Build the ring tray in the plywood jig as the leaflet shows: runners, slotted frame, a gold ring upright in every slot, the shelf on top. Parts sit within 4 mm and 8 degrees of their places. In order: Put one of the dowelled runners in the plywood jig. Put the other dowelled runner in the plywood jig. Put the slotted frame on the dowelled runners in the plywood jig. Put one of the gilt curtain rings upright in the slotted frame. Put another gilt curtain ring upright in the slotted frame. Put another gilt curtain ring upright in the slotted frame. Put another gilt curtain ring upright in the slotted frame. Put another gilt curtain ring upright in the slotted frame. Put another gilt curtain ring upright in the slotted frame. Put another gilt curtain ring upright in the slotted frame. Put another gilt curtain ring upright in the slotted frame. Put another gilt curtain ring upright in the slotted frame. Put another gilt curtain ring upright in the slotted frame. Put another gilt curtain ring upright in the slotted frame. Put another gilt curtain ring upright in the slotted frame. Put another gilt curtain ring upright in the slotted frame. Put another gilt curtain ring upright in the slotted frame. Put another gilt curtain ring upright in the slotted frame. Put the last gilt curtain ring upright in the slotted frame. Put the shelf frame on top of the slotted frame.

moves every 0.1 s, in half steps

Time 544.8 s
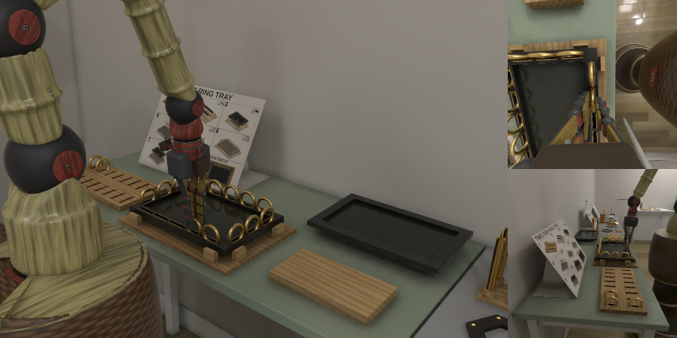C521 R462643527504600504436506423014e428484480

hold
hold
hold
hold
R501474497
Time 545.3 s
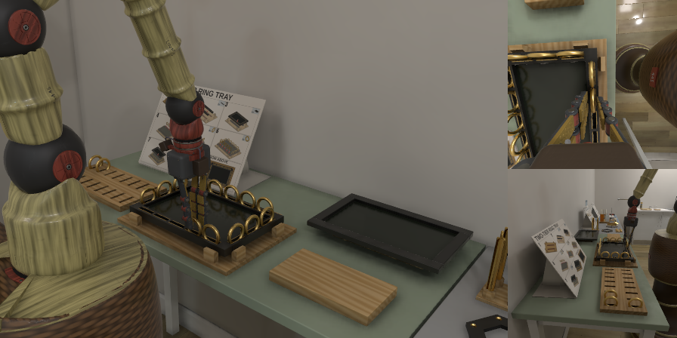C521 R462643527503600504436505423019e429484480

R496452502500498500500
R479440524500490500500
R458448549500480500505
R439468578500470500500
R429490597498462501500
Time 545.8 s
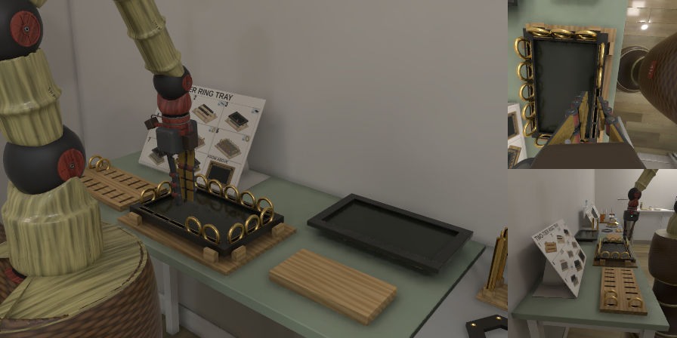C521 R453632539504600505449506414021e422481476

R422502603499460503500
R421502604501460502500
R420498599503460501500
R420498599502460504500
R420498602502460504500
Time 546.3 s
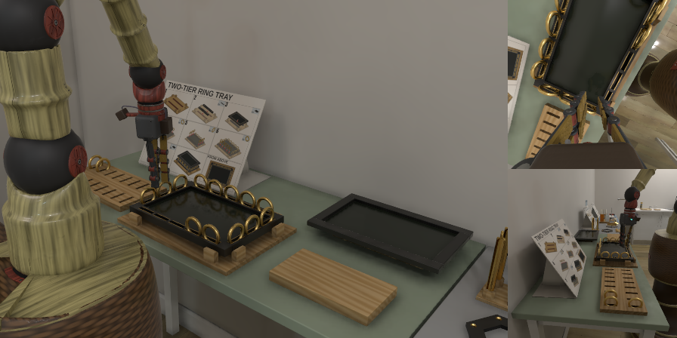C521 R433633565502600504482504402024e419484492

R421500604502460504500
R421500604504460503500
R421500601504460503500
R421500601503460501500
R420500599501460502500
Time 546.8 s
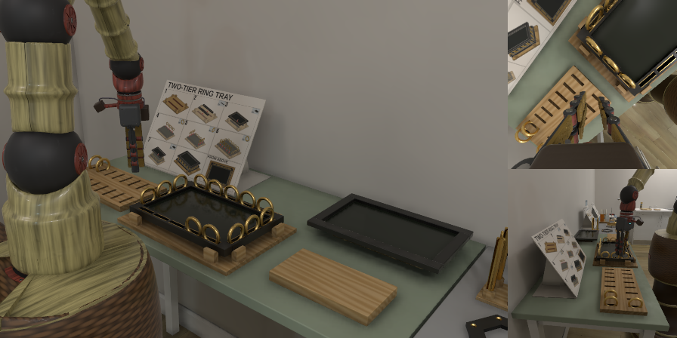C521 R413633592500600505517504402024e412491510

R420500602501460502500
R421500604502460504500
R421500604504460503500
R421498601503460501500
R421498601503460501500
